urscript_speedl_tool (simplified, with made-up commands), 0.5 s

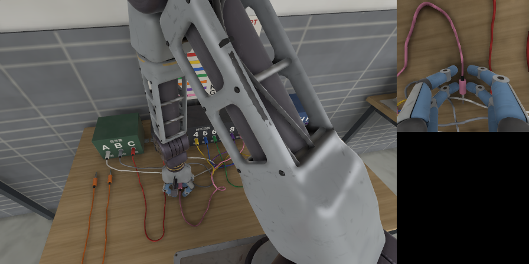R -68 624 300, 2 100 -5, -100 2 -4, 17, tips 18 -17 146, 18 16 146, -18 13 144, -18 -15 145. Base. Head -10 47. Camera 637, 0 73 69, 100 0 0

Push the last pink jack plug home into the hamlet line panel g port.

speedl(in_tool([0.000, 0.000, 0.000, 0.00, 0.00, 0.00]), a=5)
rq_move(250)
set_thumb([0.000, 0.013, 0.000])
set_index([0.000, -0.008, -0.002])
set_middle([0.000, 0.000, 0.000])
set_ring([0.000, 0.000, 0.000])
set_base([0.000, 0.000, 0.000])
set_head([0.00, 0.00])
